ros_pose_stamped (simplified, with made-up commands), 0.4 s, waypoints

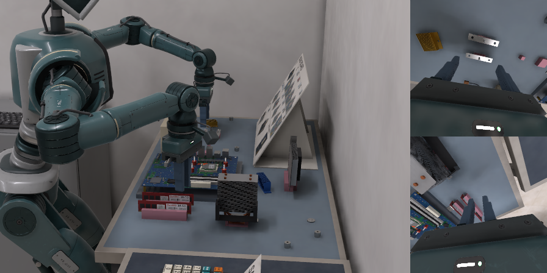R 302 -396 123, 0 0 -100, -60 -80 0, 19. L 480 265 62, 1 1 -100, -29 -96 -1, 84. Base. Camera 101 -1721 708, 18 93 -33, 98 -19 0
right_pose: {position: {x: 0.3023, y: -0.3961, z: 0.1230}, orientation: {x: 0.949, y: -0.316, z: -0.001, w: 0.001}}
right_gripper: {position: 0.0191}
left_pose: {position: {x: 0.4798, y: 0.2646, z: 0.0622}, orientation: {x: -0.989, y: 0.145, z: -0.004, w: 0.003}}
left_gripper: {position: 0.0838}
base: {forward: 0.0000, left: 0.0000, turn_left: 0.000}

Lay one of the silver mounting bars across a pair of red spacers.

right_pose: {position: {x: 0.3025, y: -0.3959, z: 0.1230}, orientation: {x: 0.949, y: -0.317, z: -0.001, w: 0.002}}
left_pose: {position: {x: 0.4802, y: 0.2630, z: 0.0248}, orientation: {x: -0.989, y: 0.145, z: -0.004, w: 0.003}}
base: {forward: -0.0001, left: -0.0001, turn_left: 0.000}
